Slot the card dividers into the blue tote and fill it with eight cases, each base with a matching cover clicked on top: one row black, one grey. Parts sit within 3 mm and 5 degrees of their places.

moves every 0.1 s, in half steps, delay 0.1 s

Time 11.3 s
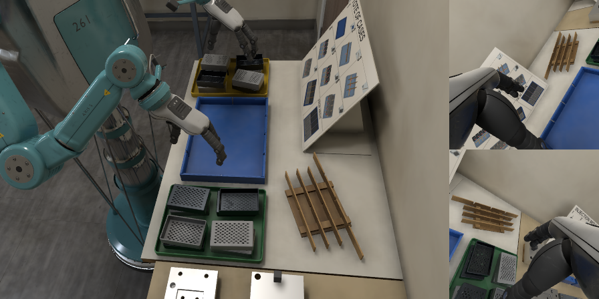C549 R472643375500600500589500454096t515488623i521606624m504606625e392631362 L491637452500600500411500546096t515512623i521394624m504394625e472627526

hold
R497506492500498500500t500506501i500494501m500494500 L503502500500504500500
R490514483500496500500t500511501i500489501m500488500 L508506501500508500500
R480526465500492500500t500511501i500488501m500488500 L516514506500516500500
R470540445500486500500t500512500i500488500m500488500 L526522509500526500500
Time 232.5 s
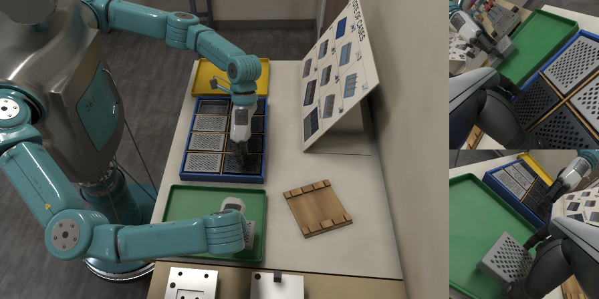C549 R487689352500600500519500598041t515509624i515585626m506544564e417648330 L495690415503599515511484598051t515499624i515408626m506457574e456640486

R500472500m500501499 L500520503e499500498
L500516500
L501514502
L501514502
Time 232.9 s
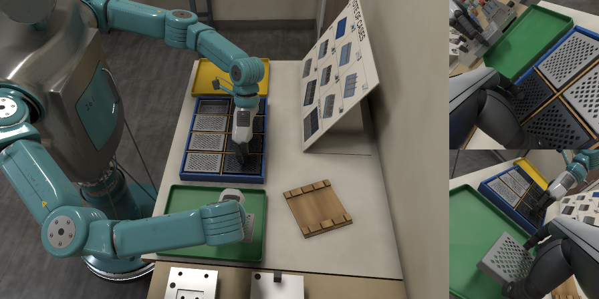C549 R487683352500600500519500598041t515509624i515585626m506545563e417646330 L495692415502599516511484598051t515499624i515409626m506457574e456640486

hold
Li500499499
Li500498499
hold
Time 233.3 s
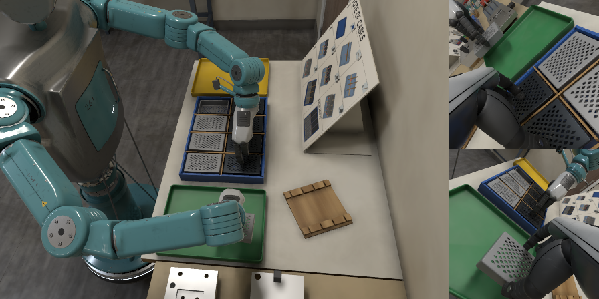C549 R487684352500600500519500598041t515509624i515585626m506545563e417646330 L495692415502599515511485598051t515499624i515409625m506457574e456640486

R501500502 L501510502
R499500513 L501496502e503484498
R499500530 L501482502e506472501
R495500555 L501476504e506476508
R491498580500498500500 L498476511500498500500i500500501
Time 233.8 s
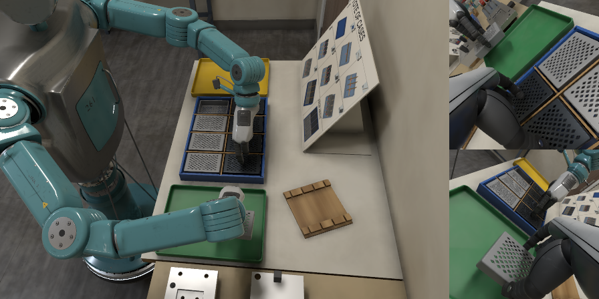C549 R487684356500600500519500598041t515509624i515585626m506545563e417648330 L496690415502599517511483598051t515499624i515407625m506457574e457636487

R492498595 L495472531500492500500i500501501
R492500602500498503500 L493466552497488500500
R491500605 L491466573494484499500i500501500
R491500605500498500500e522506524 L488468590494480499500
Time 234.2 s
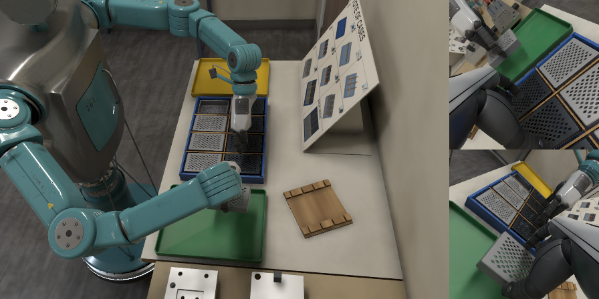C549 R485684376499600499518502598041t515509624i515585626m506545563e419651334 L494684423502599516505484599051t515499624i515408626m506457574e459634503

R490500603500498500500 L487472598494476499500
R490498603500498500500 L488476600494476499500
R491500605500498500500 L488480600496476501500
R491500605498498501500 L488480600494478502500
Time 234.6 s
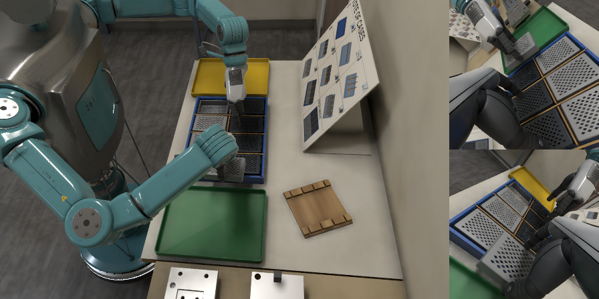C549 R483683399499600498516502599041t515509624i515585626m506545563e425653341 L491678444501599511487489599051t515499624i515408626m506457574e456633528

R490500606500498503500 L485480599494478502500
R490498606 L485478599496476501500
R490498603500498500500 L488478600496476501500
R492498602500496500500t501510500i500490499 L488478600494476499500
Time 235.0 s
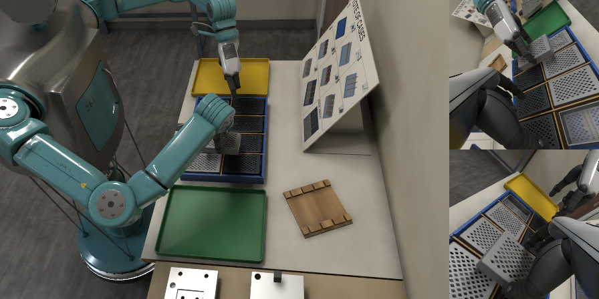C549 R480683422497600497515503599041t515509624i515585626m506545563e433654353 L488673466500600507470493595051t515499624i515408626m506457574e446632549

R491500605 L486480601494478499500
R491500605500498500500 L485480599494478499500
R490502603e527490572 L487480595496478501500e429484566
R491504600498498501500 L488480590496478501500
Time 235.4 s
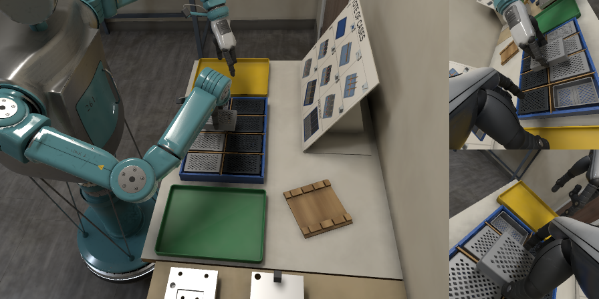C549 R478683444497600497513504599041t515508624i515584625m506545563e439653369 L485669487500600502454498589051t515499624i515408626m506457574e430630565

R492510595 L491484570497484500500
R492516585 L494492546497490500500
R493516559 L498496521498494501500
R497512534
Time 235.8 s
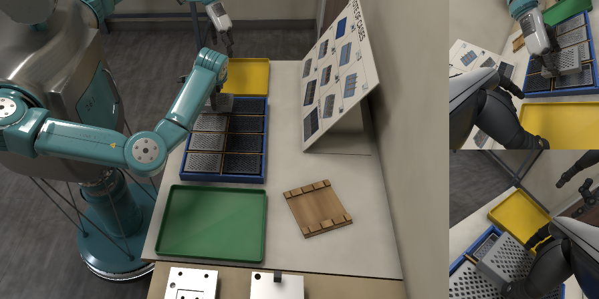C549 R476686464496600495512505599041t515508624i515584625m506545563e441653383 L483666500500600500445501583051t515499624i515408626m506457574e421629571

R501506514
R499502506500498500500 L500500500
hold
L500500500
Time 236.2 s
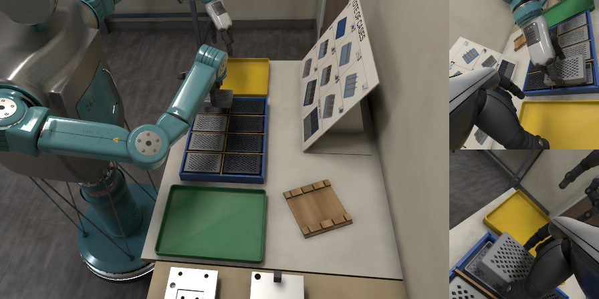C549 R476687467496600495511505599041t515508624i515584625m506545563e441653385 L483666501500600500444500583051t515499624i515408626m506457574e421629571

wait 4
L502502499
hold
hold
hold
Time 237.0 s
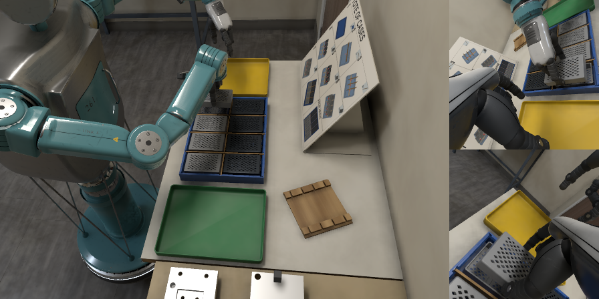C549 R476687467496600496511505599041t515508624i515584625m506545563e441653385 L483666500500600500444500583051t515499624i515408626m506457574e422629571

R497506500497500502500
R493512500495500506500
R491516501493498507500
R493516500493498507500e503488508
R496512501e504486499
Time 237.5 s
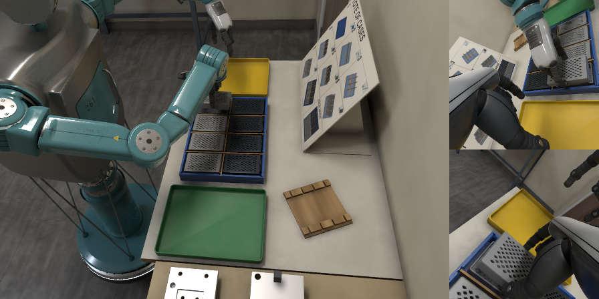C549 R474690466492599491510509599041t515508624i515584625m506545563e442652387 L483666500500600500444500583051t515499624i515408626m506457574e422629571

R497508500e502490496
R499508498e500498497
R500506500
R499504498
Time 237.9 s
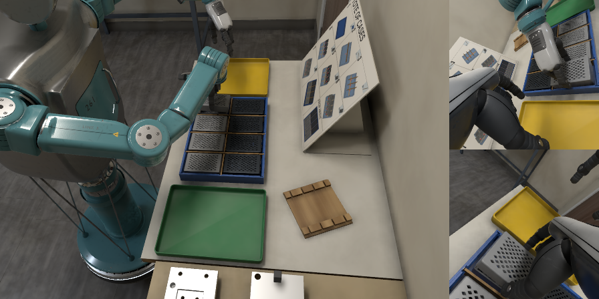C549 R474691466491599490510510599042t515508624i515585625m506545563e442651387 L483666500500600500444500583051t515499624i515408626m506457574e422629571

R498500497
R495500496t499511500i501490500
R495500496
R498504497505500496500
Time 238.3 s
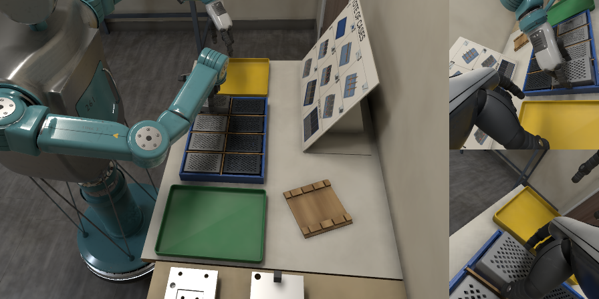C549 R473692466491599491510510599042t515508625i515585625m506545563e442651386 L483666500500600500444500583051t515499624i515408626m506457574e422629571

R498506497509500491500
R496506495510500490500
R496508495510500490500
hold
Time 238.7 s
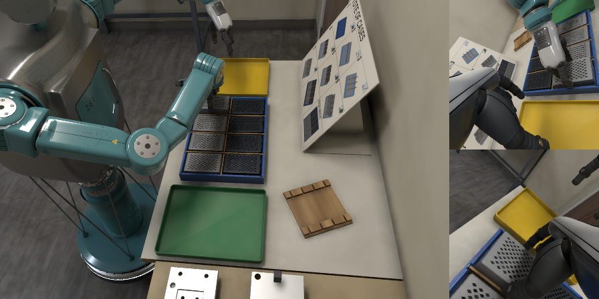C549 R473693465497600496511504599042t514508625i515585625m506545563e440655380 L483666500500600500444500583051t515499624i515408626m506457574e422629571

hold
R503500500
R504500502501498502500
R503500500
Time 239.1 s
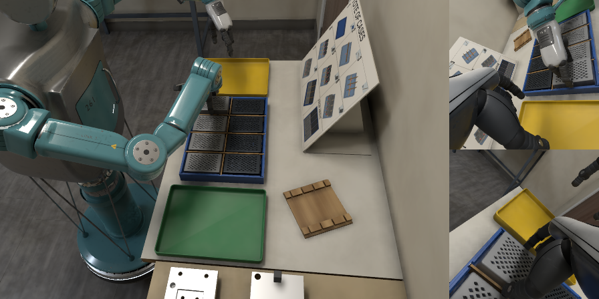C549 R473694465498600498510502599042t514508625i515585625m506545563e440655380 L483666500500600500444500583051t515499624i515408626m506457574e422629571

R500500500500500500500t502510500
R500500500
hold
Rt501508500i501492500
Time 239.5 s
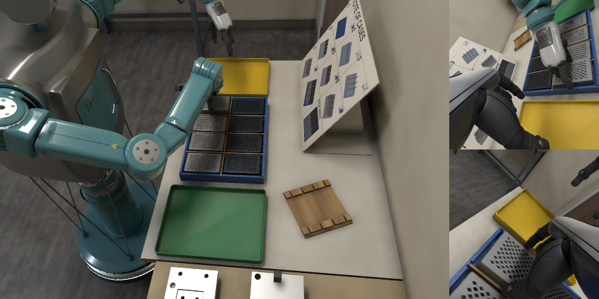C549 R473694465498600499510502599042t515508625i515585625m506545563e440655380 L483666500500600500444500583051t515499624i515408626m506457574e422629571

R500502500t499503500i500497500
Rt499500500i500501500
Rt500499500i500502500
Rt500498500i500502500
Rt500497500i500502500
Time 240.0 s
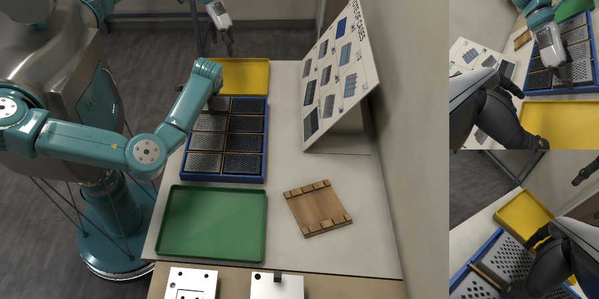C549 R473694465498600499510502599045t515507625i515587625m506545563e440655380 L483666500500600500444500583051t515499624i515408626m506457574e422629571

R500498500t500496500i500504500
R499488498i500504500m500499503
R500478493497500500500m500499507
R497478475487500499500t500498500m500498507
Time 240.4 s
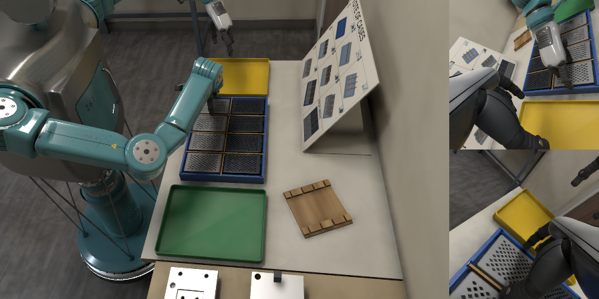C549 R473692465498600498510502599050t515503625i515591625m506544564e440654380 L483666500500600500444500583051t515499624i515408626m506457574e422629571

R494484457480502500500m500499507
R493496456480502500500m500500505
R494508465483502500500
R498516480
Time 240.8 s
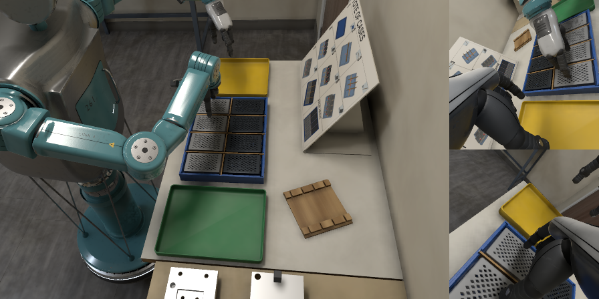C549 R472690457499599486511514598051t515502625i515592625m506543573e441651376 L483666500500600500444500583051t515499624i515408626m506457574e422629571

R500520493496500501500m500500501
R500518500
R500514500
R499516498i500502500 L501500502
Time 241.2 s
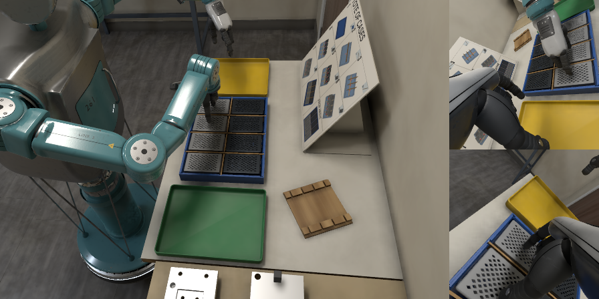C549 R472692455499599483511517598050t515502625i515590625m506543574e441651376 L483666500500600500444500583051t515499624i515408626m506457574e422629571

hold
R500514497i501503500
hold
R499512498i501504500 Lt500503500i500497500
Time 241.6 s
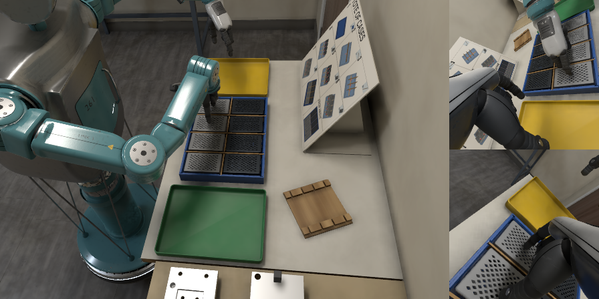C549 R472692455499599485511515598050t515502625i515590625m506543574e441652376 L483666501500600500444500583051t515499624i515408626m506457574e421629571

R499498498 Lt500509500i500491500
R499484498 Lt500513499i500487498
R499478498
R500476493500502500500i500499500
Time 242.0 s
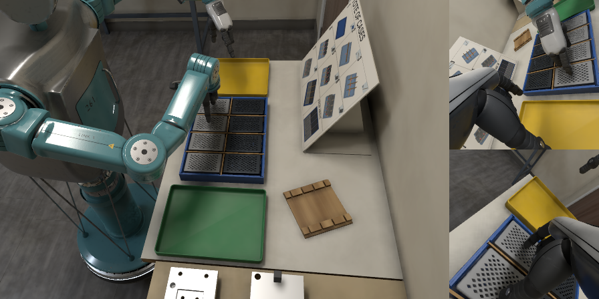C549 R472690455498599483511517598052t515502625i516594625m506543574e441650376 L484666501500600500444500583068t515511624i515397625m506457574e421629571

R496472474500506500500
R493462453502512499500e495482449
R493458431503516498500e486482426
R490460414506520498500
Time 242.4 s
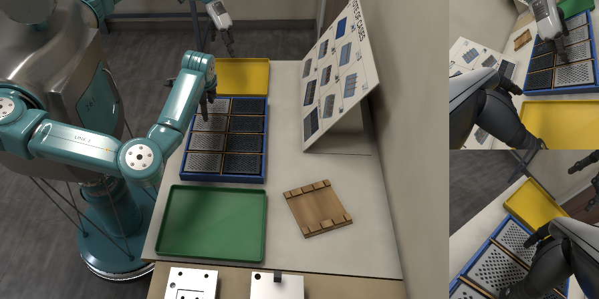C549 R471682445498599485519515597052t515502625i516593625m506543574e440647366 L483666501500600500444500583070t515512623i515397625m506457574e421629571

R488464405506522498500
R488468401504524499500
R488470401504524499500
R486470402504524499500
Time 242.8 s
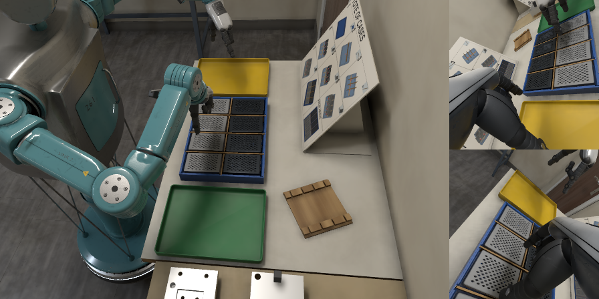C549 R468675424498599489536511593052t515502625i516593625m506543574e431646346 L483666501500600500444500583070t515512623i515397625m506457574e421629571

R486470402504524499500
R488470401504524499500
R488470401506522498500
R488468401505522496500
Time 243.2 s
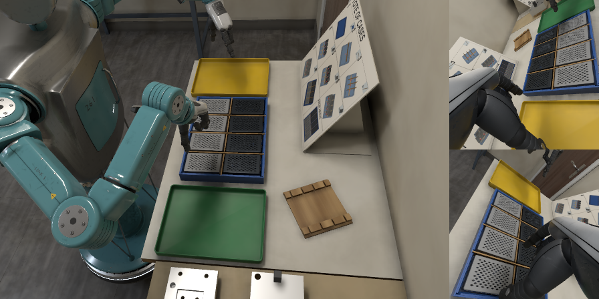C549 R465668403498600494552506585052t515502625i516593625m506543574e417643329 L483666501500600500444500583070t515512623i515397625m506457574e421629571

R488468401503524498500
R487470403504524499500e423470447
R488472408504522499500e423468454
R490474414504520499500
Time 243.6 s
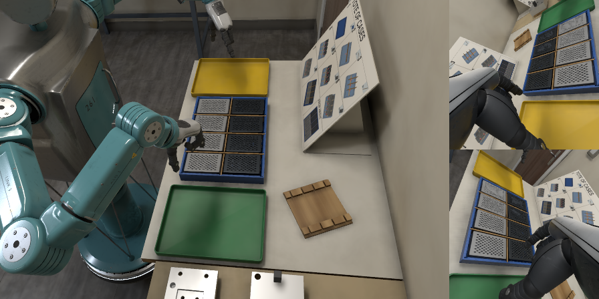C549 R463662382499600498566502575052t515502625i516593625m506543574e400638317 L483666501500600500444500583070t515512623i515397625m506457574e422629571

R492480434503516498500
R495488459502510499500
R497494482
hold
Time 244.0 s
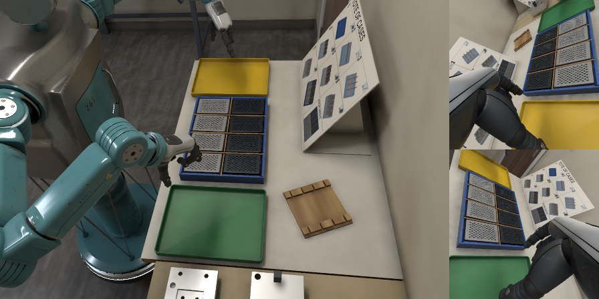C549 R462659372500600500572500569052t515502625i516593625m506543574e392635314 L483666501500600500444500583070t515512623i515397625m506457574e421629571

hold
R500500500
hold
hold
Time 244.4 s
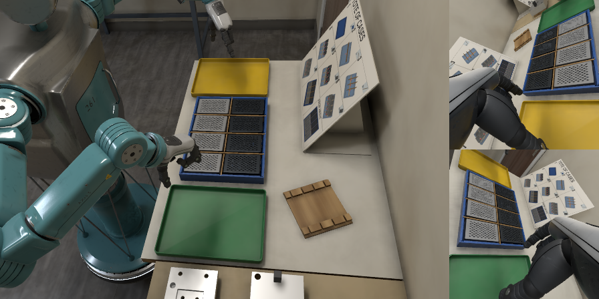C549 R462658372500600500572500569052t515502625i516593625m506543574e392635314 L483666501500600500444500583070t515512623i515397625m506457574e421629571

hold
hold
hold
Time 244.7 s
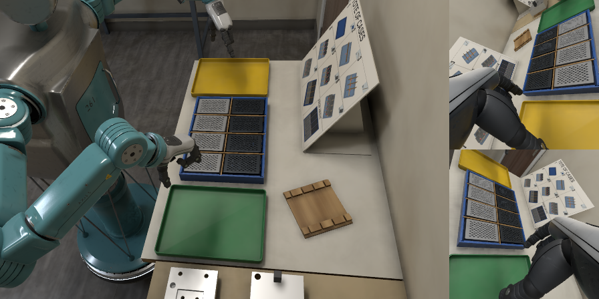C549 R462658372500600500572500569052t515502625i516593625m506543574e392635314 L483666501500600500444500583070t515512623i515397625m506457574e422629571

hold
hold
hold
hold
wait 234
done
